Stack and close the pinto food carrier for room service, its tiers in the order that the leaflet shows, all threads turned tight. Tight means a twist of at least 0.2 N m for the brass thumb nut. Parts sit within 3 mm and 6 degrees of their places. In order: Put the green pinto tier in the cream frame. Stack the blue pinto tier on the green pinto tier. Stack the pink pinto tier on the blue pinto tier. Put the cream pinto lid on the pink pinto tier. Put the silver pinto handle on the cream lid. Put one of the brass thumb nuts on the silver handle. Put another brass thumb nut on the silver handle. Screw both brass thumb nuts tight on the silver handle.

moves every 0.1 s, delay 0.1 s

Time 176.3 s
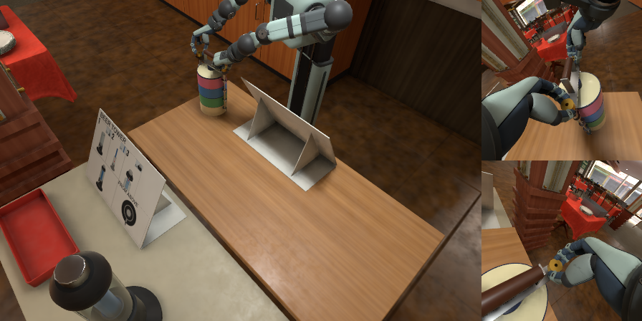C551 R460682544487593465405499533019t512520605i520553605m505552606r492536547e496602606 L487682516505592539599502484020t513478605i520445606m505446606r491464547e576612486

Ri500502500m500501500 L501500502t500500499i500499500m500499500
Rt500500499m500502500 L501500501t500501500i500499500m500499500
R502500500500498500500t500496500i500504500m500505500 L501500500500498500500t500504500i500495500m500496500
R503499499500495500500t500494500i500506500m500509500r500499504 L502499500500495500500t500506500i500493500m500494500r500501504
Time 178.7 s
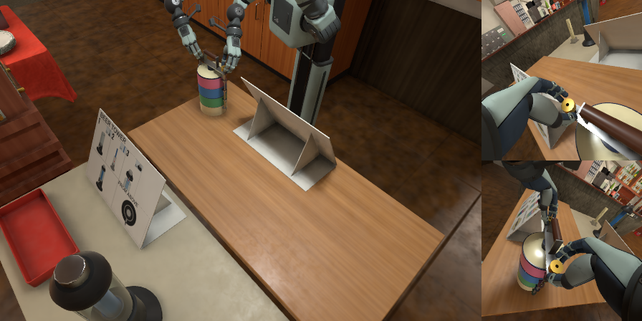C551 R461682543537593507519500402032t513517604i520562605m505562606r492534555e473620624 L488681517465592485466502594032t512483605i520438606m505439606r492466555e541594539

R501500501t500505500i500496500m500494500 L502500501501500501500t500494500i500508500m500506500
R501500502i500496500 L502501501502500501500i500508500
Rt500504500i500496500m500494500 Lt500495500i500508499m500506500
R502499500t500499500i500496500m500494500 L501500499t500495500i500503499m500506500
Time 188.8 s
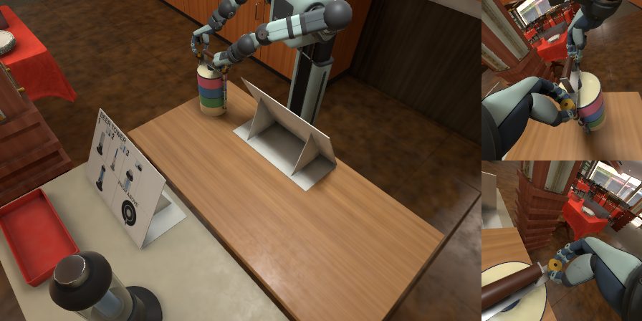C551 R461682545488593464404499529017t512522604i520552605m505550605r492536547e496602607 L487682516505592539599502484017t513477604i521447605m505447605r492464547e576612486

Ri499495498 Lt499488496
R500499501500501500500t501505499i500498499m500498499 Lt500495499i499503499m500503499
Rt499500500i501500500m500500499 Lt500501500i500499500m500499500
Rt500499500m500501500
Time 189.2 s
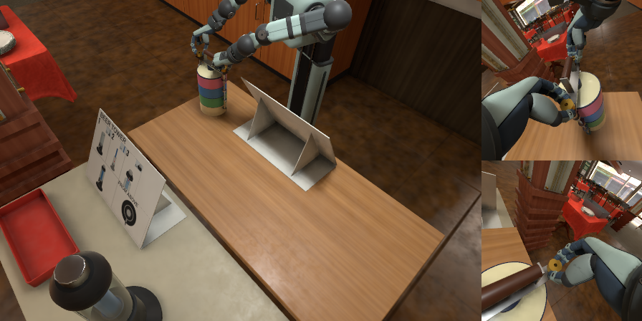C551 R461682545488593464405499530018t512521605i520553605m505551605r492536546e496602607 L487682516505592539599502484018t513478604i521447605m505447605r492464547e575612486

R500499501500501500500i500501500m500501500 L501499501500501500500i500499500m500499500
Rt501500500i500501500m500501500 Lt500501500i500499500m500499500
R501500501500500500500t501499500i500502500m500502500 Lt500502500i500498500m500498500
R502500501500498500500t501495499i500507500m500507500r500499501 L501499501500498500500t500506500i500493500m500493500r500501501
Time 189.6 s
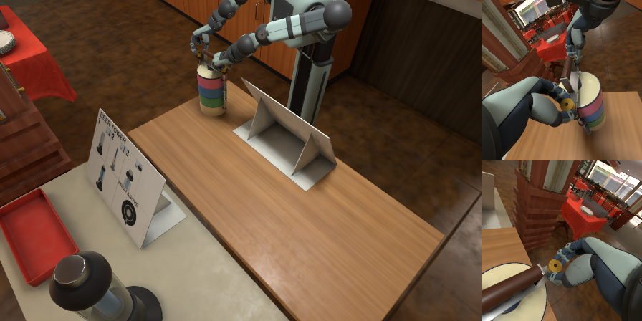C551 R460682545488593465405499531021t511519605i520554605m505552605r492536546e496602607 L487682516505592539599502483021t514479604i521445605m505445605r492464547e575612486

R502499500500497500500t501493499i500507500m500509500r500498505 L502499500500497500500t499505500i499493500m500493500r500501504
R502499500500490500500t501496500r500498506 L503499501500490500500t499503500i499495500r500501505
R501499500500480500500t501500500r500499506 L503499501499480500500t499500500r500500505
R499499502500467500500t500503500r500499504e473502540 L503499503499467499500r500501505
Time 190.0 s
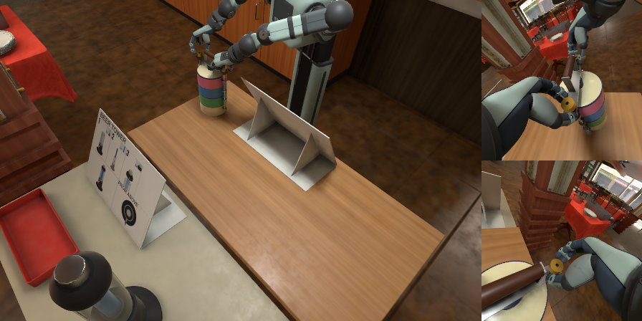C551 R461682544492593464402499519034t512514604i520561605m505561605r492534551e493601612 L488682516501592539600501495033t513484604i520438605m505438605r492465551e579611486

R497499503500456500500r500500503 L503499504500455499500
R496499503499453500500 L502500505500452500500e487479518
R497499501499456500500r500500501 L502500504499456500500m501500500r500500501e473483520
R498500499500458500500i499500500 L503501502499458499500e460478532
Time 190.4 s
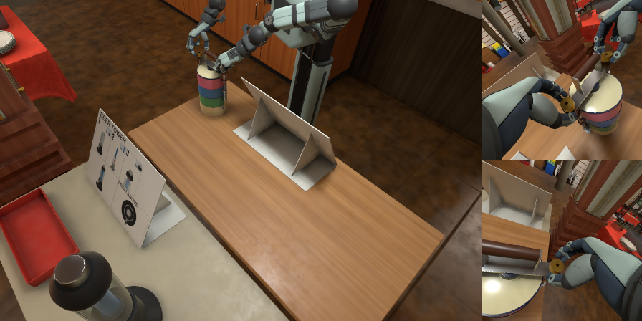C551 R461682544516593466410500457032t512517604i520561605m505561605r492534555e480606634 L488682517478592532583501557032t512483604i520438605m505438605r492466555e574603493

R499500498500458500500 L503500501500459500500
R499499498500458500500 L502499502499458500500
R499499499500456500500 L501499504499456500500
R500500498499451500500 L501499505499451500500
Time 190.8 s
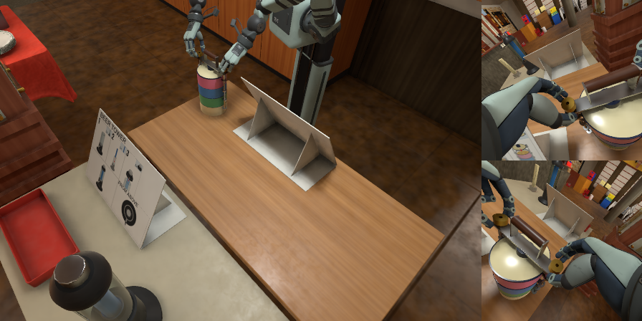C551 R461682544533593483453500411032t512517604i520561605m505561605r492534555e474614638 L488682516463592512534501594032t512483604i520438605m506438605r492466555e554593518

R501500498499453500500 L501500504499452500500e457502562
R501500498500462500500 L501501503499461500500e470505552
R503500498500476500500 L502500502500475500500
R504499499500489500500 L503499502500488500500
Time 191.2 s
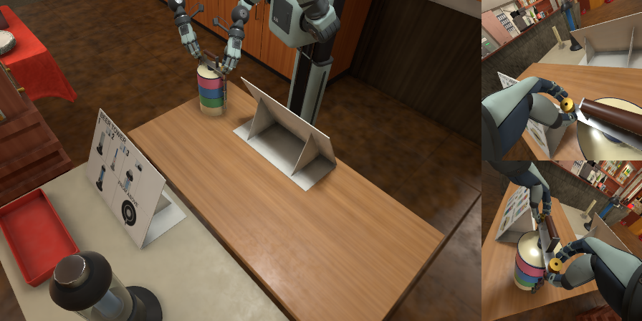C551 R460682544537593505515499401032t512517604i520561605m505561605r492534555e473620626 L488682517463592487472503596032t512483604i520438605m506438605r492466555e542594539

hold
hold
hold
R501500500501501500500t500502500i500497500m500498500 L500500499501501500500t500497500i500504500m500504500
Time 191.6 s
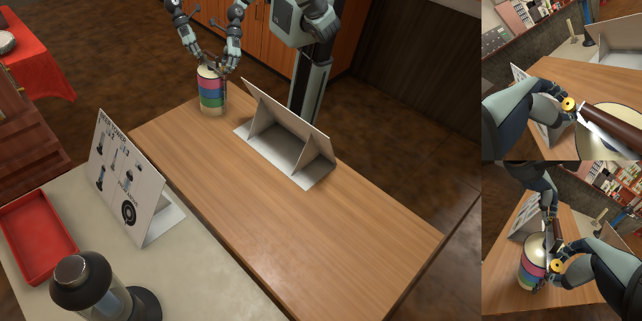C551 R461682544537593507520499402032t512517604i520561605m505561605r492534555e473620625 L488681518464592485466502594032t512483604i520438605m506438605r492466555e541594539

R502500500t500504500i500495500m500496500 L501500499502501500500t500495500i500505500m500505500
Rm500496500 Lt500495500i500505500m500505500
R502499499t500503500i500495500m500496500 L502499499501500500500t500496500i500506500m500505500
R502499499t500503500i500495500m500496500 L502499499t500501500i500506500m500505500
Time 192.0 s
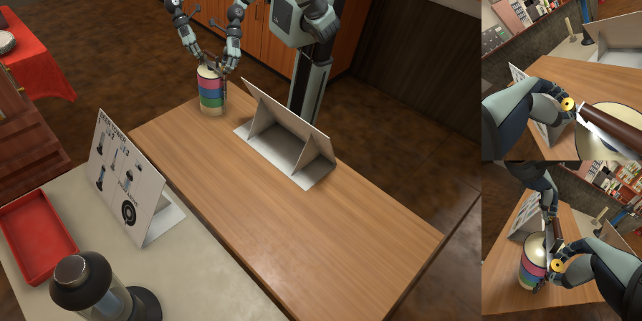C551 R461682543537593507519500402024t513520604i520557605m505558605r492534555e473620625 L488682517464593487467501594023t513479605i520443606m506443605r492466555e542594538

Rt500498500i500495500m500496500 Li500502500m500506500
Ri500495500m500496500 Lm500506500
Rt500499500i500499500m500495500 Li500499500m500503500
Rt501506499i500498499m500499499 Lt501493499i499505499m499502499
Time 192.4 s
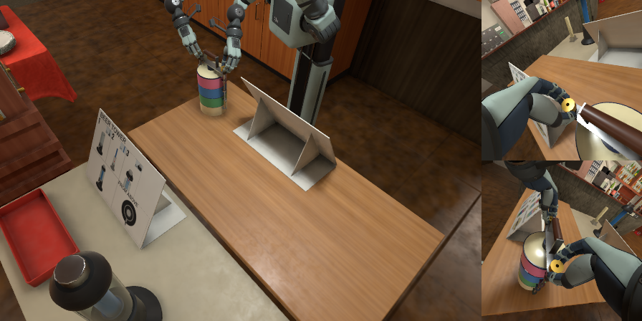C551 R461682543537593507519500402021t512518604i520552606m505553605r492534555e473620625 L488682517465593487467501594022t512481605i520445606m506449606r492466555e542594538

Rt501512498i499496498m500498498r500500498 L501500501t501487497i499507498m499503497r500500497
Rt501516497i499494498m500496498 Lt500491498i499505499m500502498
R501499500500502500500t501509499i499496499m500497499r500500497 L501500500500503500500t500491498m500503498
R501499501500512500500m500496499 L502500499500512500500t500491498i499506498m500504498r500500498
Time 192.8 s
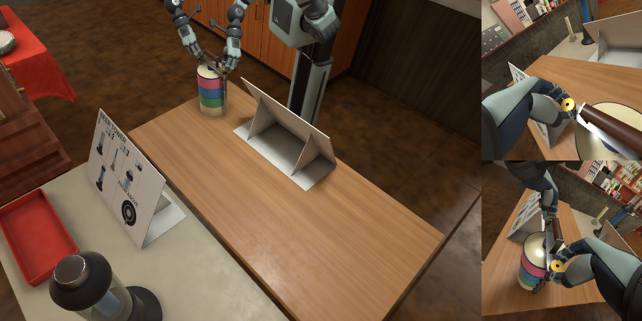C551 R461682543537593507518500402019t513521604i520552605m506553605r492534553e473620625 L488682517464593487468501595019t513479604i520446606m505448605r492466553e542594537

R501499502500524500500t500508498r500500498 L502500498500523500500t500490498i499507498m500505498r500500498
R500499503500538500500r500500498 L502500497500538500500r500500498
R500499503500548500500t500509498i500495498m499495498r500500498 L501500497501548500500t500488497r500500498
R501499504500547500500t501510498i499494498m499494498r500500498 L500500498501547500500t500486497i499507498m499505499r500500498
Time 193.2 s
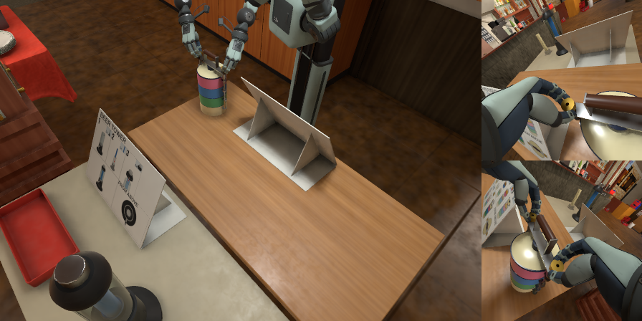C551 R461682543536592487466500406018t512522604i520552605m506554605r492534551e474614637 L488682517463593508520500598019t514479604i520446606m506449605r492466550e554590524

R501499504500544500500t501511497i499493498m499493497r500500498e508487507 L499500498501545501500t499486496i499508497m499506498r500499498
R501499504500542500500r500501498e510486494 L499500499500543501500r500499498
R501499504500541500500e515482480 L499500500500542501500
R502499504500542500500t501509497r500501499e519481467 L498499501500543501500
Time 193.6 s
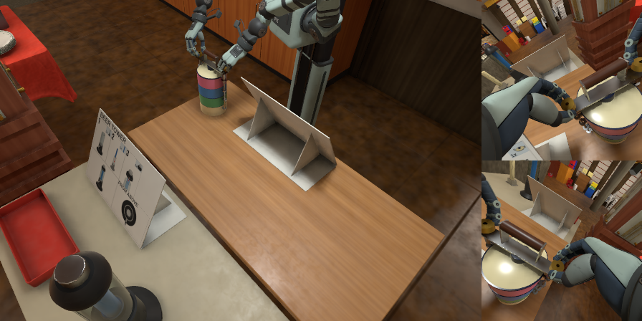C551 R461682544520593468415500447017t512523604i520551605m505553605r492535548e479607635 L488682516475592529576500565018t514478604i520447605m505449605r492465548e573599497

R503499504500544500500t501510497r500501499 L498499501500545500500i499508498r500499499
R503500504500548500500t501507498i499496498m500496498 L498500501500549500500
R503499504500544500500m500495498r500501499 L498499501500544501500
R503499504500535500500t502509498i499495498 L499499502500535502500
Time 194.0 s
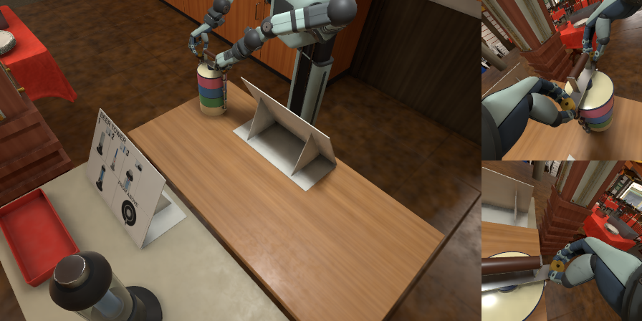C551 R461682544496593463401500511017t512522604i520551605m505553605r492536547e491601614 L487682516499592539600500503018t513478604i520446605m505448605r492464547e578610487

R502499504499521500500t501507499i499496499m500496499 L500499503499521501500
R502499504499508500500 L501499503499508500500
Rt501508498
Rt501510497i499495498m500495498 Lt498487497
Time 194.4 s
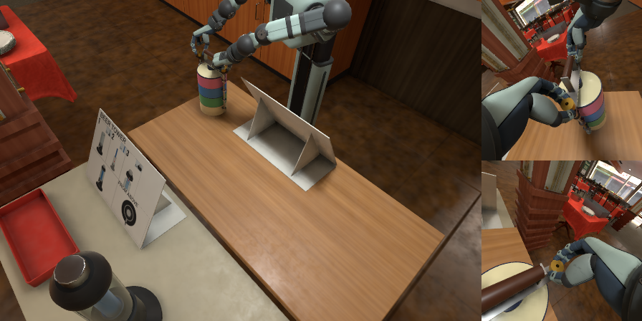C551 R461682545488592464405500530018t512522604i520551605m505553605r492536547e495602608 L487682516505592538599501483018t513478604i520446605m505448605r492464547e575611486

Rt501512497i499494498m500494498
hold
hold
hold
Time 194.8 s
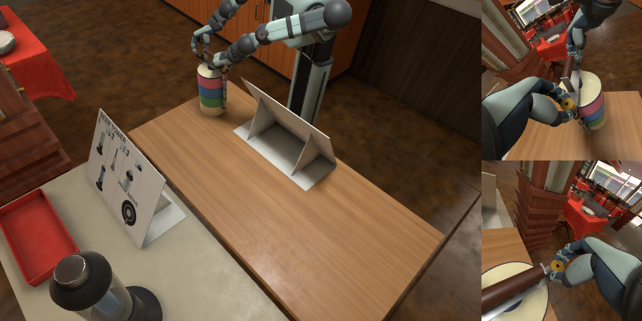C551 R461682545488592464405500530017t512522604i520551605m505553605r492536547e495602607 L487682516505592538599502484018t512477604i520446606m505448605r492464547e575611486

R501499502t501507499i499496499m500496499 L502499502500500500500t499492498i499506498m500505498
R501499502500500499500t500502500i500499500m500499500 Lt500498500i500501500m500501500
Rt500500499i500501500m500501500 Lt500501500i500499500m500499500
R501500502500501500500t500500499 L501500502500500499500
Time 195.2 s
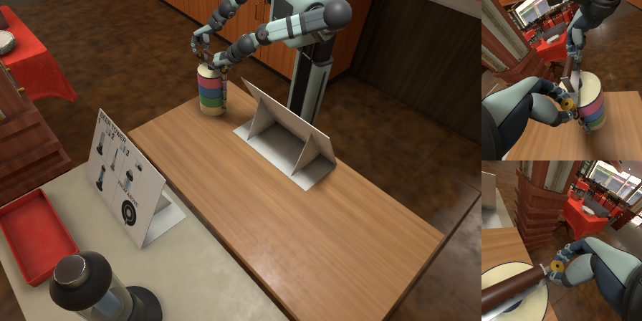C551 R461682545489593464405500530019t512521604i520552605m506554605r492536547e495602608 L487682516505592538599502483020t512478605i521445606m505446606r492464547e576611486

Rt500499500i500501500m500501500 L501500502t500501500i500499500
R502499502500499500500t500499500i500501500m500501500 Lt500502500m500500499
R502499502500498500500t500496500i500503499m500504499 L501499502500498500500t500504500i500497500m500497500
R503499502500495500500t500495500i500508499m500506499r500499503 L502499501500495500500t500505500i499493499m500492500r500501503
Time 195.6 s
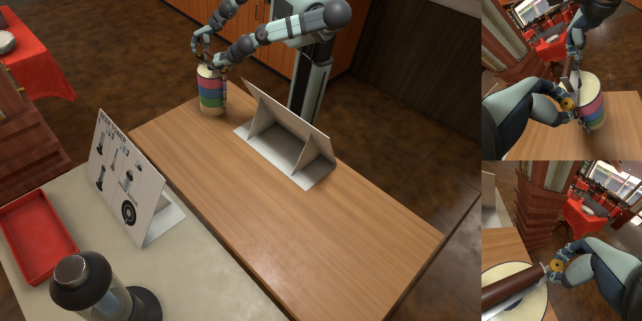C551 R461682545489593464405500530023t513519604i521555605m506556605r492536547e495602607 L487682516505592539599501484024t512480604i521443606m504444605r492464547e575611486

R502499503500487500500t500497500i499509499m500506500r500499504 L502499501499486500500t500503500i499494499m501492500r500502505
R500498502500476500500t500500501i499508500r500499504 L502499502499476500500i499497500m501495500r500502506e509498500
R498499502500464500500i499502501r500499505 L502499503500464500500m501499500r500501505
R497500502500455500500i500499501r500499504 L502499503500454499500m500501500
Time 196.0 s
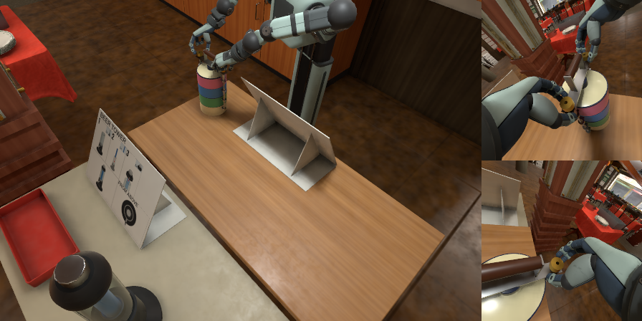C551 R462682545502593463400500495033t512517605i520564605m506562605r492535552e489601620 L488682516492592538598501519033t512483604i520438605m505437605r492466553e579610487

R496499502499453500500r500499503e466520556 L502500504499453499500r500500502e482479519
R496499502499457500500e473524544 L502500504499457500500e469483522
R498500500499459500500r500500501 L503501502499458500500r500500501e458476536
R499499498500459500500 L503500501499458500500
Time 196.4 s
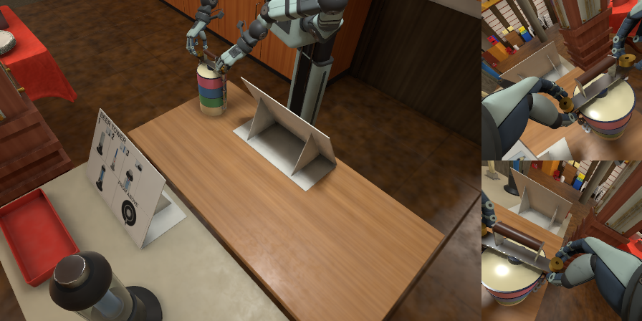C551 R462682545526593472426501433032t513517605i520562605m506562605r492534555e477609640 L488682517470592524564501577033t512483604i520438606m505438605r492466555e568600499

R499499498500459500500 L502499503499459500500
R500499498499454500500 L502499504499454500500
R500500498499450500500 L501500505499449500500
R500500498500456500500 L501500504499455500500e462503559
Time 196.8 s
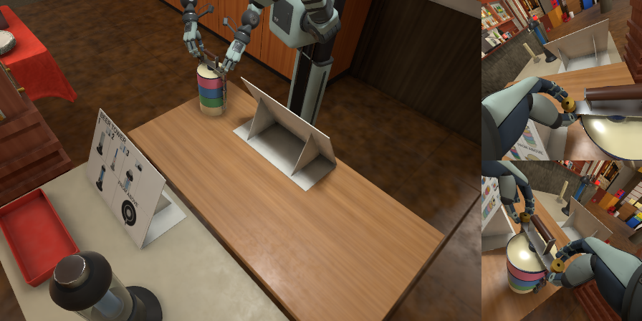C551 R461682545538592494485500401032t513517605i520562605m506562605r492534555e473616635 L488682517462592499501502600033t512483604i520438606m505438605r492466555e547593526

R502500498500465500500 L501500503500465500500e475505547
R504499499500479500500 L502499502500479500500
R504499499 L503499501500492500500
hold
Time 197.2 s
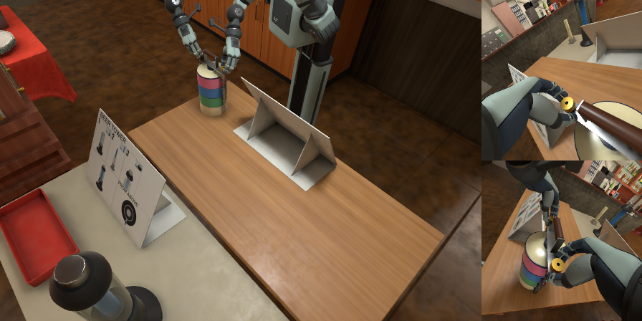C551 R461682545537592507520500402032t513517605i520562605m506562605r492534555e473620626 L488682518465592485467502594033t512483604i520438606m505438605r492466555e541594539

hold
R501500500500500501500t500502500i500499500 L500500500501500500500t501499500i500502500m500501500
R500500499t500505500i500495500m500496501 L500500499502500501500t501496500i500505500m500504500
R500500498t500506500i500494500 L501500498t500495500i500506500m500505500
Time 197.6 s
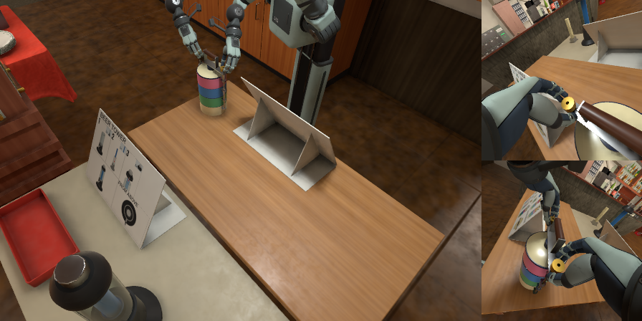C551 R461682544537593507520500402029t513519605i520560605m506561605r492534555e473620626 L488682518464592487466501594030t513482604i520440606m505439605r492466555e541594538

R501500498t500506500i500494500m500495500 L502500498t500495500i500506500m500505500
R502499499t500505500i500494500m500494500 Lt500496500i500506500m500505500
R502499499t500500499i500494500m500494500 Lt500501500i500506500m500505500
Rt500500499i500494500m500494500 L501500499t500501500i500501499m500505500
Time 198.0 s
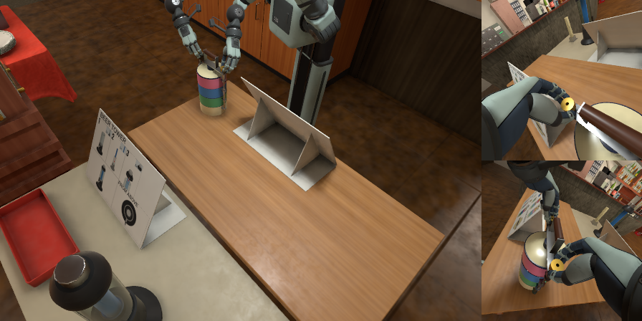C551 R461682544537593507520500402020t513522605i520553606m506555606r492534555e473620625 L488682517464592487467500594021t513479605i520445606m505446605r492466555e541594537

Rt500506499i500498499m500498499 Lm500505500
Rt501514497i499498498m500498498r500500499 Lm500505500
Rt502519495i499496498m499496497r500500497 Lt501493499i500505499m500501499
R501499500500501500500t502520494i499495498m499494497 Lt501488498i499507499m500503498r500500498
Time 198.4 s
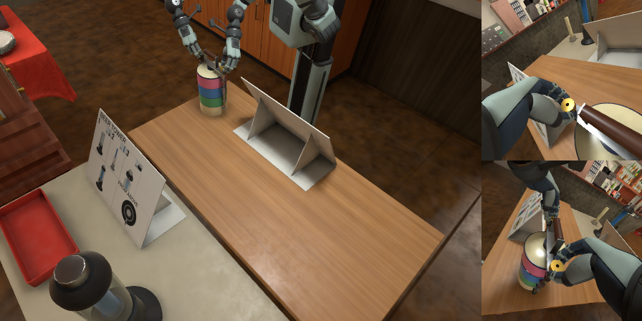C551 R461682544537593507520500402017t513523605i520552605m505553605r492534554e473620625 L488682517464592487467500594021t513480605i520446605m505449606r492466555e541594537

R501499499500503500500t501518495 L501499500500502500500t501486497i499508499m500505497
R501499500500512501500t501517495i499494498r500500498 L502499499500512500500t501489497r500500497
R500498501500523501500r500500498 L502500498500524500500i499507498
R500498502500538500500r500500498 L502500497500537500500r500500498
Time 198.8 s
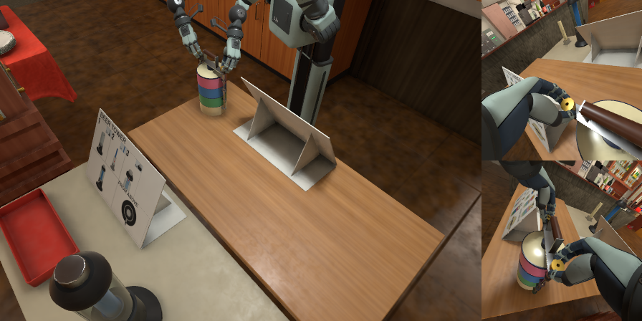C551 R461682544537593501501501400016t513524605i520552605m505553605r492534551e473617631 L488682517462592494485501599018t513479605i520447606m505449605r492466552e545592533

R500499503500548500500 L501500496501547500500t500490498m500504498r500500498
R501498503500547500500r500500498e505488521 L500500497501548500500t499488497r500500498
R501498503499544500500 L500500498501545501500t499487497i499507498m499504498r500500498
R501499503499543501500 L499500499500543501500t499485496i499508497m499505498r500500498
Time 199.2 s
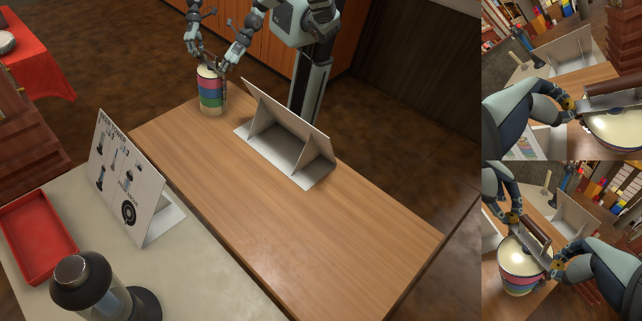C551 R461683544529593476436501423016t512525604i520552605m505555605r492534549e475612640 L487682516467592520552500585018t513479604i520447606m505449605r492466550e563593509

R501498503500542501500t502515496i498493498m500492497r500501498 L499500500500543500500r500499498
R501498503500544500500 L498499501500544500500t500486496e536540450
R502499503500547499500 L498499501500547501500i498509497m500506498r500499499
R503499504499549499500 L498499501500550501500
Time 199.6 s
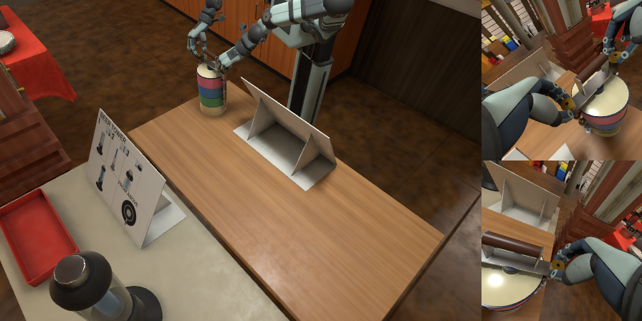C551 R461682544508593464402500480016t512525605i520553605m505554605r492535547e485603625 L487682516486592536594500535017t513478604i521447605m505449605r492465548e578608488

R503499504499544500500r500501500 L498499501500544501500t500491498i498507499m500504499r500499499
R502499505500534500500 L499499503499534501500t500490497i499508498
R502499505500520500500 L500499504499519501500t500491498r500499499
R501499504 L501499503500506500500t500490498i499509497
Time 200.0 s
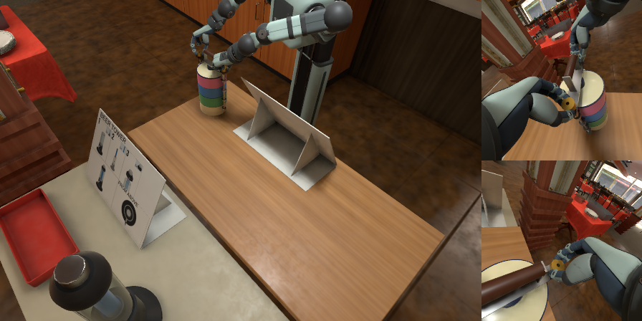C551 R461682545489593464405500530016t512524605i520552605m505554605r492536547e495602608 L486682516504592539599501485016t513477604i521447606m505450605r492464547e575612486

L502499503t500489497i498510497m500504498
L502499502500500500500t501488497m500505498
hold
Rt502512497i499495499m500494498 Lt501491498i499508498m500503499
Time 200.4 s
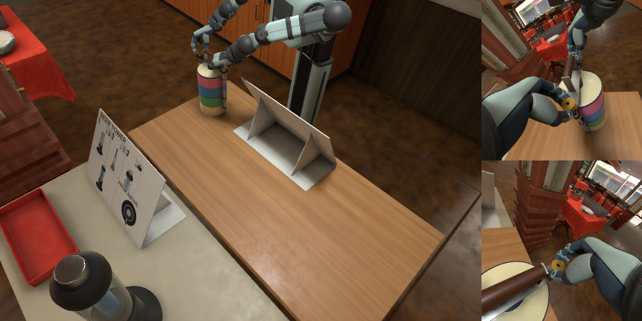C551 R461682545488593464405500531016t512524605i520552605m505554605r492536547e495602607 L487682516505592539599502483016t512477604i520447606m505450605r492464547e575613486

R500499503500500500500t501504499i500498499m500498499 L501499502t500497499i500503499m500501499
Rt500499500i500501500m500501500 Lt500501500i500500499m500499500
R501499503500501500500 L501499503499501500500i500499500
Ri500501500m500501500 Lt500501500m500499500
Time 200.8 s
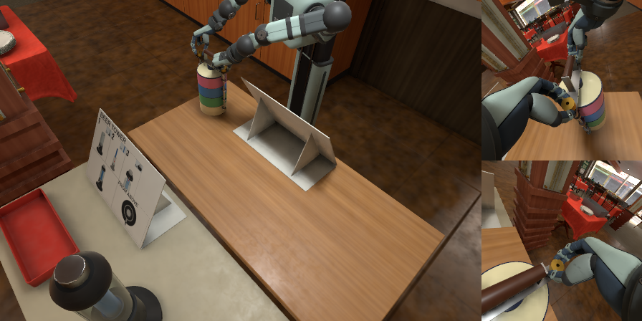C551 R461682545488593465405500532020t512522605i520554605m505555605r492536547e495602607 L487682516505592538599502483019t512478604i521445606m505448605r492464547e575613486

Rt500500499i500501500m500501500 L501500502500500500500t500501500i500499500m500499500
R501500502500499500500t500497500i499503500m500503500 L501500502500499500500t500503500i499497500m500497500
R501499502500498500500t500493500i499506500m500506500r500499502 L502499502500498500500t500507500i499492499m500491500r500501502
R502499503500495500500t500494500i499507499r500499504 L502498502500495500500t500506500i499494500m501490500r500501504
